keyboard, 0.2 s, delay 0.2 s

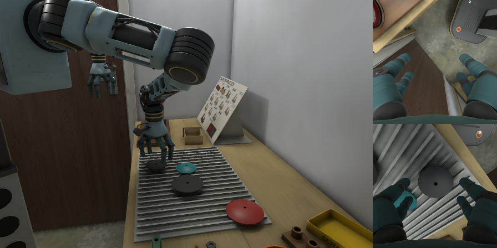R -111 372 766, 0 100 0, -82 0 58, 81, tips 19 -48 131, 19 48 131, -19 49 131, -19 -49 131. L -385 202 1076, 0 100 0, -44 0 -90, 80, tips 19 48 131, 19 -48 131, -19 -48 131, -19 48 131. Base. Camera 1201, 0 32 95, 100 1 0

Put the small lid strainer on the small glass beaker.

R> f11
